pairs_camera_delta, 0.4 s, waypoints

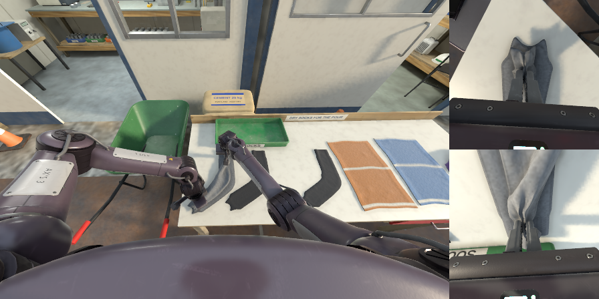R 10 33 860, -1 37 93, -100 2 -2, 6. L -118 249 707, 0 58 82, -56 -68 48, 4. Base. Head 0 54. Camera 1571, 0 -58 -82

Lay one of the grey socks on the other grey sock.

R: position x=-2 y=+4 z=+5 rotation rx=+0.1 ry=-0.1 rz=+0.0 grip=-1 | L: position x=-3 y=+4 z=+5 grip=+1 | base forward=+0 left=+0 turn_left=+0.0
